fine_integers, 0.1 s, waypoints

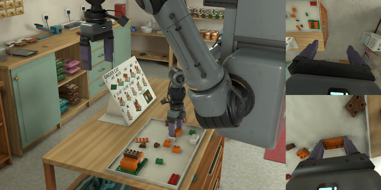R 444 -349 24, 0 0 -100, -8 -100 0, 62. L 440 230 533, 0 0 -100, 0 100 0, 94. Base. Camera -202 997 831, 49 -78 -38, -85 -53 0
44416,-34854,2437,31388,-1273,-54,6242,43990,22999,53271,4,31413,2,9400,0,0,0

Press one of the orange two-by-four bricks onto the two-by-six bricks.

44407,-34493,5286,31391,-1288,-48,5264,44011,22998,53272,5,31412,3,9400,-19,31,3
